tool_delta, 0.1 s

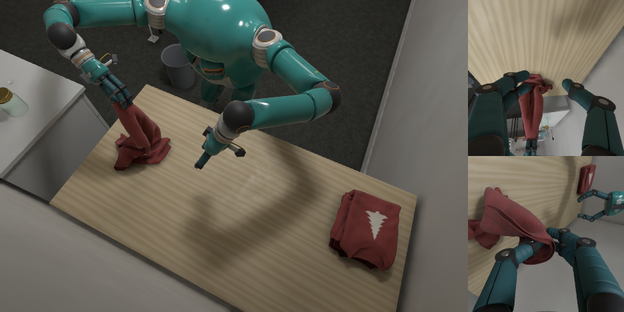R -330 677 516, 59 65 -47, 60 -75 -28, 0, tips 0 -8 143, 12 8 145, -12 8 146. L -85 726 360, -43 90 2, -38 -16 -91, 51, tips 0 34 145, 12 -34 146, -12 -34 146. Base. Camera 950, 1 90 44, 100 -1 0

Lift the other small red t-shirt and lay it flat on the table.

R497531491501496500500t500508497i500493497m500493497 L508499494500495499499t500500500i500500500m500500500
